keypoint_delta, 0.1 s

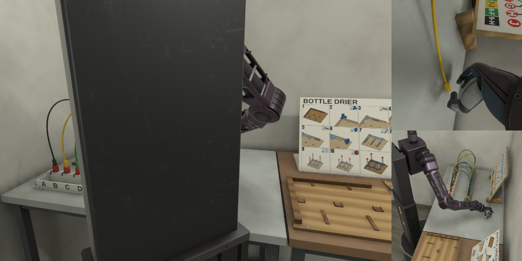R 122 397 1070, 45 77 45, -71 0 71, 12, tips 14 22 90, 14 57 92, 6 36 62, -8 34 55, -18 33 50. Base. Camera 420, 0 27 96, 100 1 0

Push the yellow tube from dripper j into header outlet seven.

R496520497508496498503496505t500500500i500500500m500500500r500500499l500500500 B500500500
